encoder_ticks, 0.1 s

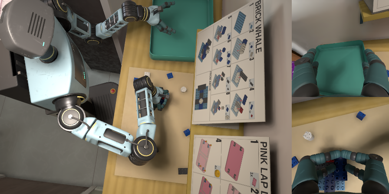R joints 81 45 -108 121 -138 89 32, 451 -205 87, 42 -33 -85, -60 -80 1, 0, tips 19 -6 108, 19 7 109, -19 18 109, -19 -18 110. L joints 17 3 -14 125 -5 -80 82, 577 155 277, 88 -6 -47, -22 -93 -28, 112, tips 19 66 131, 19 -66 131, -19 -66 131, -19 66 131. Torso joints 731. Base. Camera 308 -390 1147, 5 22 -97, 96 -27 -1
2964,2560,817,3423,483,3060,2408,0,19,-6,108,19,7,109,-19,18,109,-19,-18,110,2242,2078,1885,3468,1995,1142,2984,112,19,66,131,19,-66,131,-19,-66,131,-19,66,131,731,0,0,2048

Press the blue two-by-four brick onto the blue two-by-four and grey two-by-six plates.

2945,2485,833,3392,494,3089,2446,0,19,-4,107,19,5,108,-19,14,108,-19,-14,108,2242,2079,1885,3468,1996,1142,2983,112,19,66,131,19,-66,131,-19,-66,131,-19,66,131,731,0,0,2048
